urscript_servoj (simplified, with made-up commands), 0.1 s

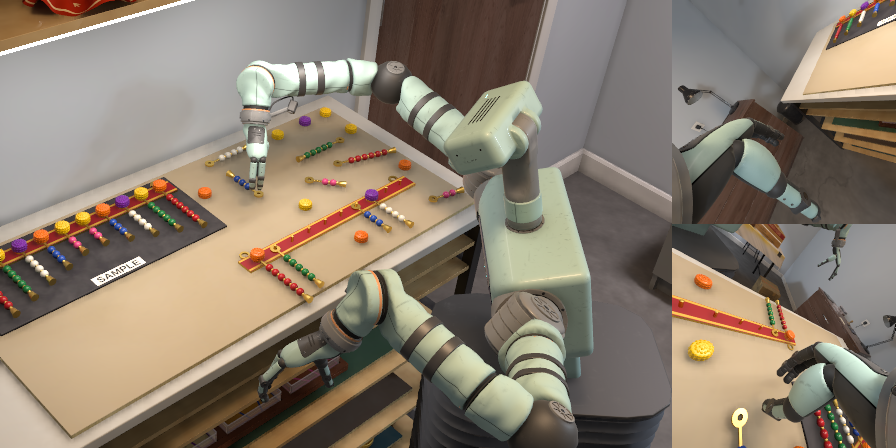R joints 105 75 -86 69 -69 97 73, 592 -294 80, -1 0 -100, -3 100 0, 33, tips 13 16 104, 18 62 105, 3 62 105. L joints 137 111 -96 123 115 -98 87, 476 373 182, 0 0 -100, -96 -29 0, 81, tips 13 10 103, 18 -89 104, 3 -90 105. Torso joints 133. Base. Camera 485 1325 1227, -3 -79 -61, -100 -3 9
right: servoj([1.8359, 1.3046, -1.4926, 1.2075, -1.2038, 1.6848, 1.2660])
right: rq_move(149)
right: set_thumb([0.013, 0.016, 0.104])
right: set_index([0.018, 0.062, 0.105])
right: set_middle([0.003, 0.062, 0.105])
left: servoj([2.3837, 1.9384, -1.6668, 2.1503, 2.0078, -1.7020, 1.5117])
left: rq_move(0)
left: set_thumb([0.013, 0.010, 0.103])
left: set_index([0.018, -0.089, 0.104])
left: set_middle([0.003, -0.090, 0.105])
set_torso([0.133])
set_base([0.000, 0.000, 0.0000])

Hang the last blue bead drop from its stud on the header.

right: servoj([1.7953, 1.3784, -1.4681, 1.2561, -1.1789, 1.4861, 1.5598])
right: set_thumb([0.013, 0.017, 0.104])
set_base([0.000, 0.000, 0.0004])
